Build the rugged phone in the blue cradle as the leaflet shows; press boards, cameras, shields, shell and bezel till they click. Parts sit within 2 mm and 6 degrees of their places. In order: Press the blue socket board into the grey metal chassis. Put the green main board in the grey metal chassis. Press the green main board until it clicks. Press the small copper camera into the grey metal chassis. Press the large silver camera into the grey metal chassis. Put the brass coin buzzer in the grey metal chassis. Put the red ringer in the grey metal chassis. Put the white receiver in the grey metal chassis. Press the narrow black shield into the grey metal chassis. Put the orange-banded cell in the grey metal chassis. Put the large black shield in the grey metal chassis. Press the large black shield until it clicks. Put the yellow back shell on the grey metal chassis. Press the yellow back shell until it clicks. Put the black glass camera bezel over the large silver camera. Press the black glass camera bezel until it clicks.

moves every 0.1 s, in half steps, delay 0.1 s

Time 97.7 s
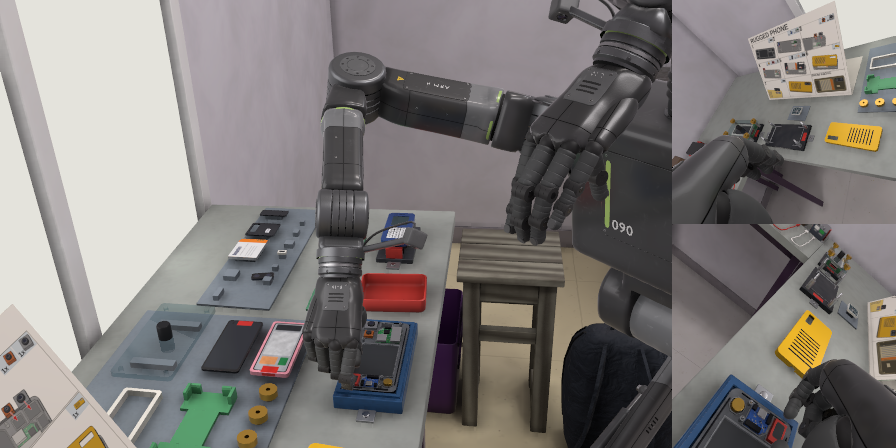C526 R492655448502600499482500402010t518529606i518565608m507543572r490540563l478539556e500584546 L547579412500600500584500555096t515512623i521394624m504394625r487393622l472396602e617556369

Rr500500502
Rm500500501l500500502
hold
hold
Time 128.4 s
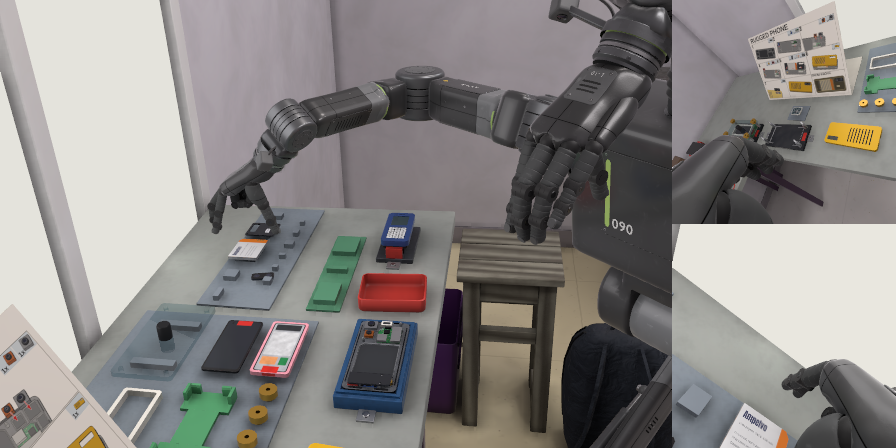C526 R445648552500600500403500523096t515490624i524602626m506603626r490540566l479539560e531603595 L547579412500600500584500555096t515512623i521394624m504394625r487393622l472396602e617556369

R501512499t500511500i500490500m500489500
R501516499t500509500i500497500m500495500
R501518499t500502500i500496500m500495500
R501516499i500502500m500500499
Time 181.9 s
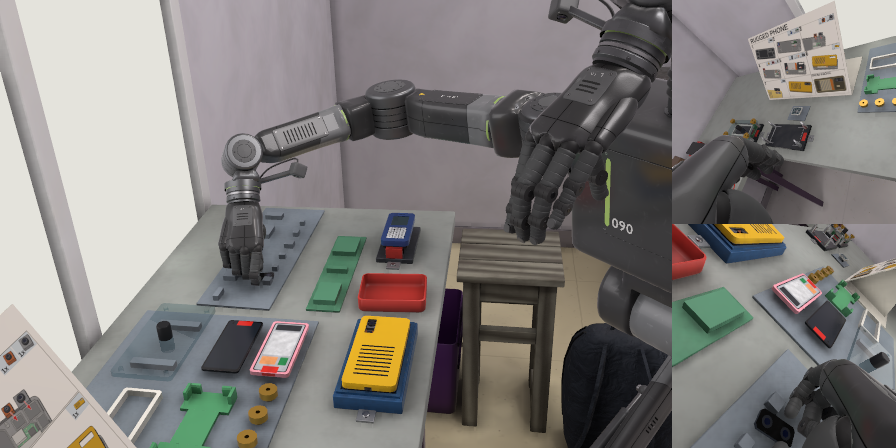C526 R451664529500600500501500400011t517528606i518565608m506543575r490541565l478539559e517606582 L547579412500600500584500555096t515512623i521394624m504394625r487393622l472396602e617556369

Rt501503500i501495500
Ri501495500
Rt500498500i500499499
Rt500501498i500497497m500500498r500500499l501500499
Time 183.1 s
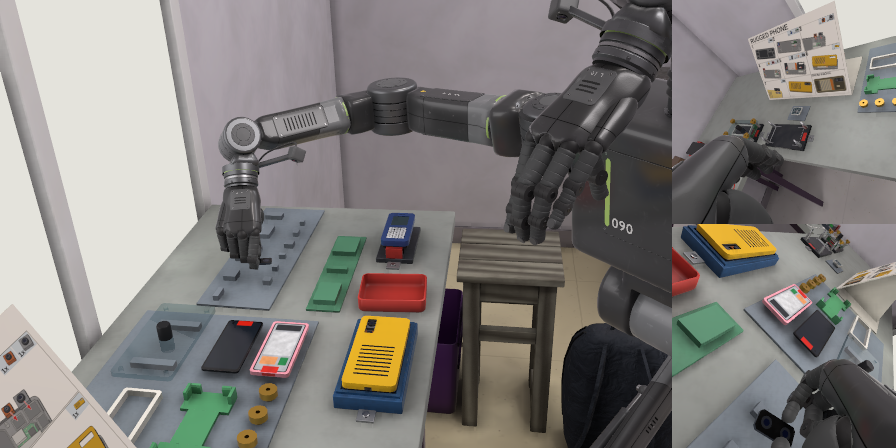C526 R451655530500600500501500400006t518531607i518561608m506544568r490541560l479540554e518605583 L547579412500600500584500555096t515512623i521394624m504394625r487393622l472396602e617556369

hold
Rm500500497r500501498l500501498
R503494497500498500500t500507496i501492496m500501498r500501498
R505482494500490500500t501511494i502488494m500501498
R512468487500480500500t501512493i502487493r500501499l500501499
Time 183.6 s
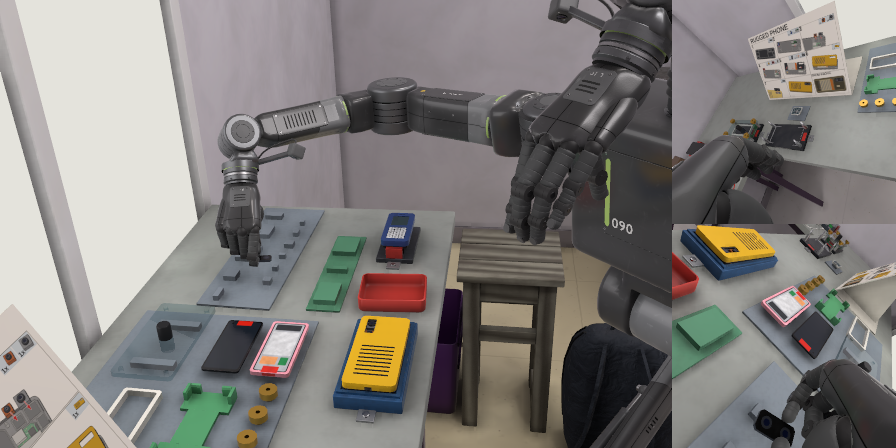C526 R451655530500600501501501400006t518532607i518561608m506544564r490542557l478541552e518604583 L547579412500600500584500555096t515512623i521394624m504394625r487393622l472396602e617556369

R528462469500470500500t501513493m500501499e485488486
R545464451500462500500i503486493
R558472434500456500500
R565482426500456500500
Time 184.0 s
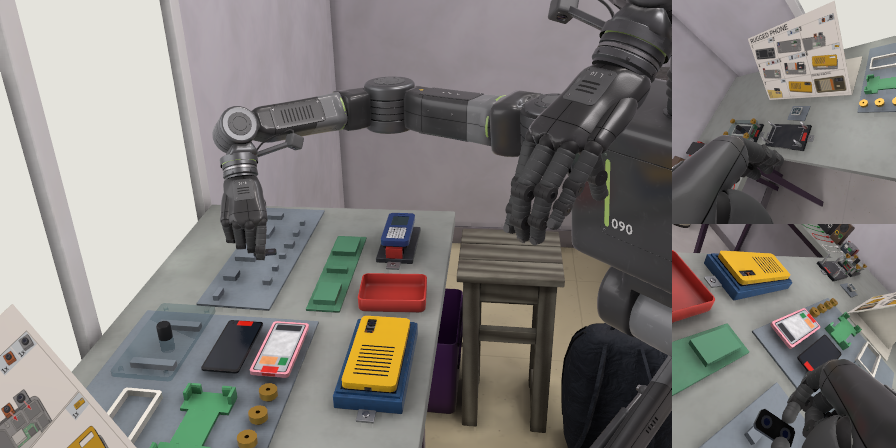C526 R455649525500600500518500402007t518531607i518561608m506545563r490542556l478542551e516603581 L547579412500600500584500555096t515512623i521394624m504394625r487393622l472396602e617556369

R569492422500456500500
R570496423500456500500
R570498421499456499500
R570498421499456499500
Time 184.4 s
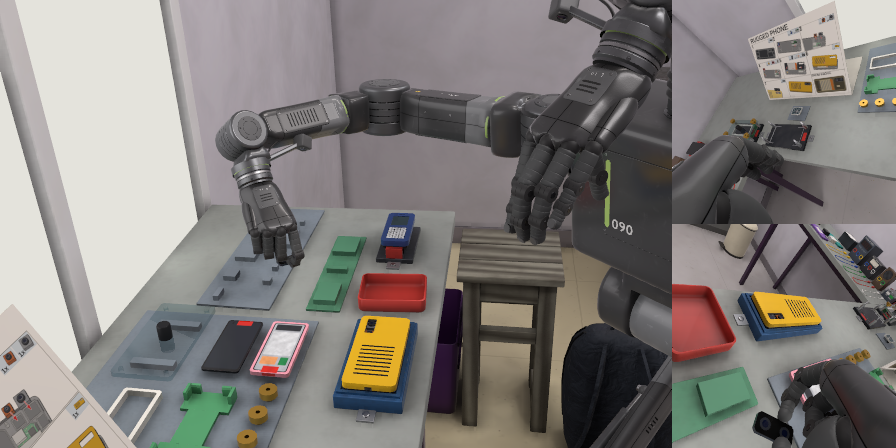C526 R467647511500600501545501411006t517532607i522560609m506545563r490542556l478542551e513603577 L547579412500600500584500555096t515512623i521394624m504394625r487393622l472396602e617556369

R570498421499456499500e474500463
R570498421500456500500e470498453
R569496422500456500500e471498452
R569498422500456500500e469502445
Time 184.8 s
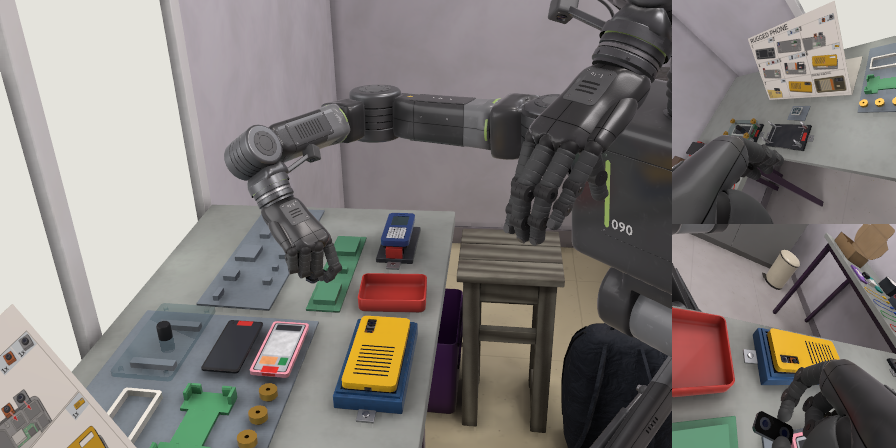C526 R479647496500600500568500427006t517532607i522560609m506545563r490542556l478542551e508604570 L547579412500600500584500555096t515512623i521394624m504394625r487393622l472396602e617556369

R570502423500456500500t503512493i499486491
R568506424500458500500
R561516431497456500500
R550526446497458500500
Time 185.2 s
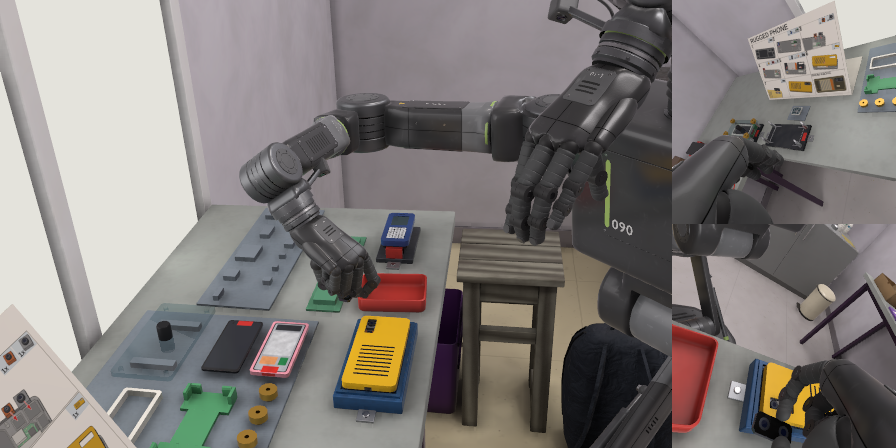C526 R492648482500600500586501449006t518532607i525560609m506545563r490542556l478542551e502604559 L547579412500600500584500555096t515512623i521394624m504394625r487393622l472396602e617556369

R534530466499464499500
R519528482500472500500
R505516494500484500500
Rt504513493i495485490
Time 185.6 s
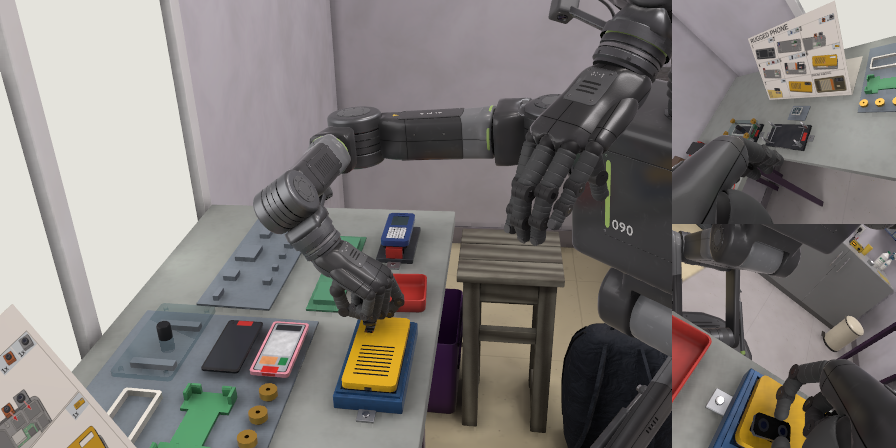C526 R499653474500600499596500471006t517532607i526560609m506545563r490542556l478542551e499607549 L547579412500600500584500555096t515512623i521394624m504394625r487393622l472396602e617556369

R500498500
R503498500
hold
R503498500499506501500
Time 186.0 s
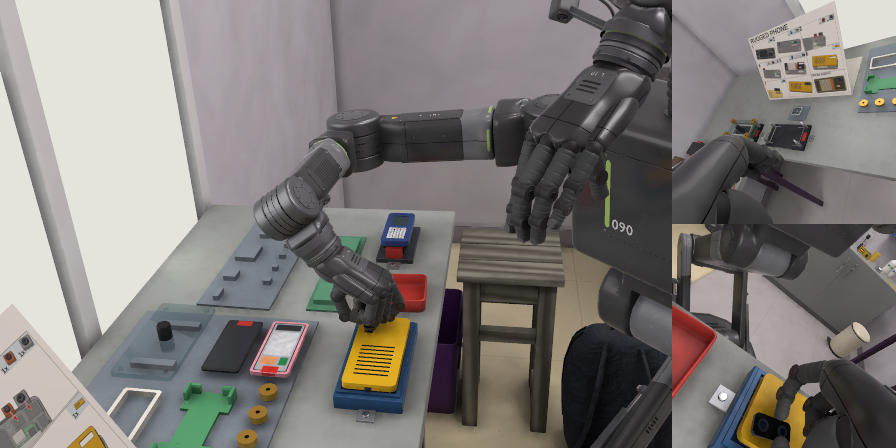C526 R499654474500600499597500474006t518532607i526560609m506545563r490542556l478542551e499608548 L547579412500600500584500555096t515512623i521394624m504394625r487393622l472396602e617556369

R501496499493520502500t505513493e508494527
R501496499492530503500
R501494499494534503500
R501498499499528501500
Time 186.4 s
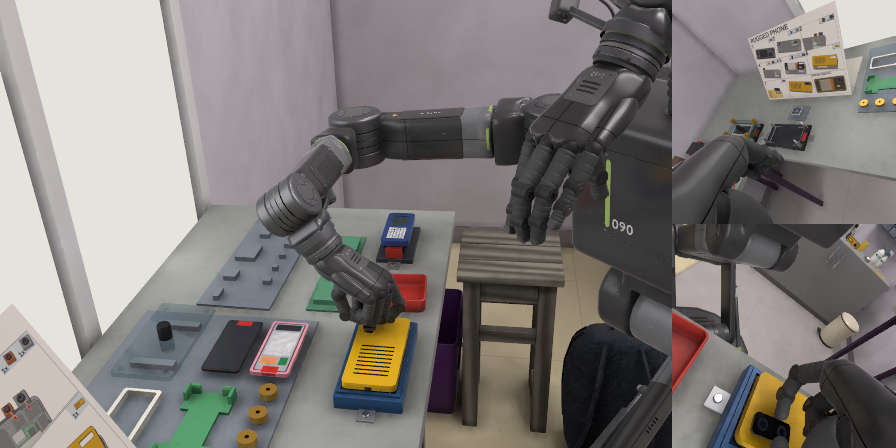C526 R499654473499600496594500465006t519532608i526560609m506545563r490542556l478542551e500607552 L547579412500600500584500555096t515512623i521394624m504394625r487393622l472396602e617556369

hold
R501498499
hold
hold
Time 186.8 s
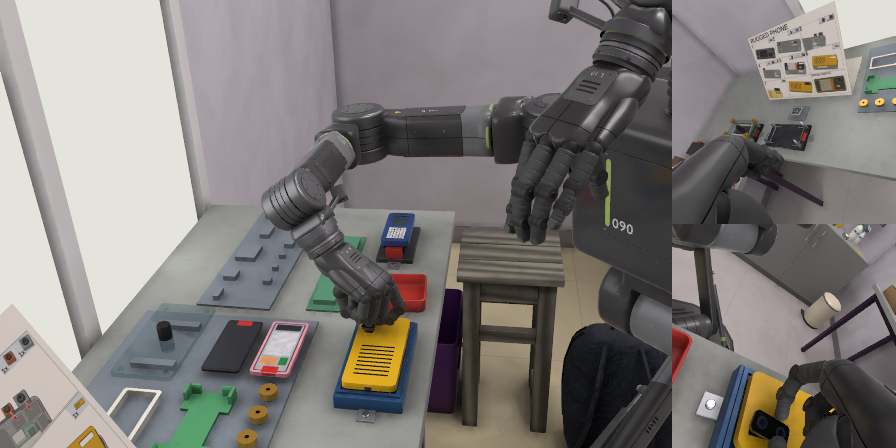C526 R499654473498600496588500453006t520531608i526560609m506545563r490542556l478542551e501607555 L547579412500600500584500555096t515512623i521394624m504394625r487393622l472396602e617556369

hold
hold
R503496500496490502500
R506496500493480505500
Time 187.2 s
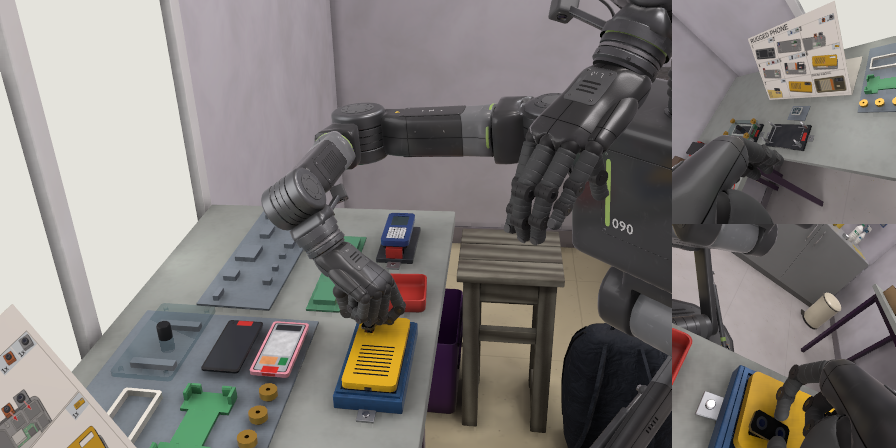C526 R499654473498600496589500454006t521531608i526559609m506545563r490542556l478542551e501607555 L547579412500600500584500555096t515512623i521394624m504394625r487393622l472396602e617556369

R507496498493476505500
R506498497497478503500
R504498498500486500500
hold
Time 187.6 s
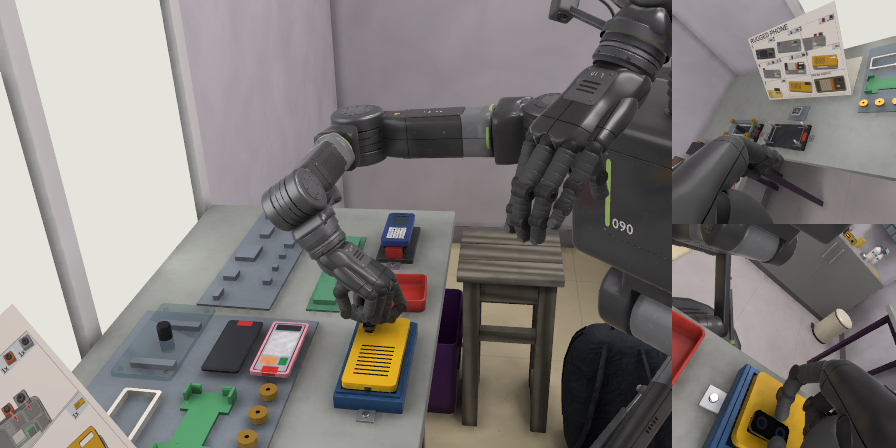C526 R499654473497600492594501467006t521531608i525559609m506545563r490542556l478542551e500608554 L547579412500600500584500555096t515512623i521394624m504394625r487393622l472396602e617556369

hold
R501498501500500500500
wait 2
R501502499
R501508499500498500500
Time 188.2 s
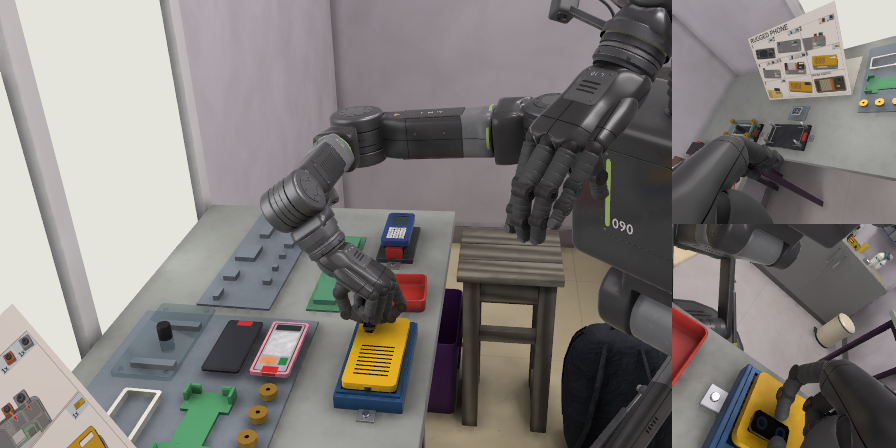C526 R499654473497600492595500468006t521531608i525559609m506545563r490542556l478542551e500608553 L547579412500600500584500555096t515512623i521394624m504394625r487393622l472396602e617556369

R501512499
R501512499
R501514499t497508497i498495499
R503516500t496496503i496503504m500498511r500498510l501497508
